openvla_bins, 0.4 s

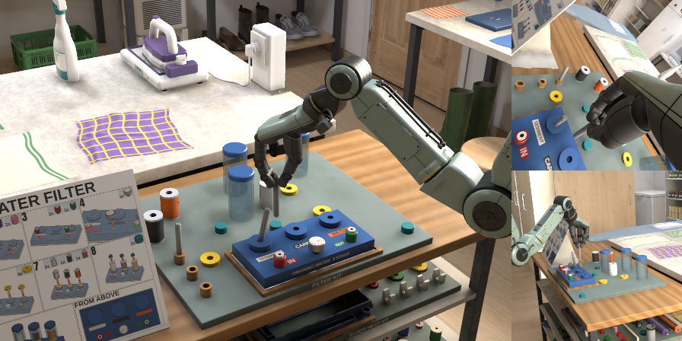R 44 16 1469, -1 87 49, -92 -20 33, 1, tips 19 46 148, 31 67 150, 8 65 149, -13 51 68. Base. Camera 927, 0 -87 -49

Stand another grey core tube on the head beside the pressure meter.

158 128 131 128 128 128 0 128 128 128 128 128 128 128 128 128 128 128 128 128 128 128
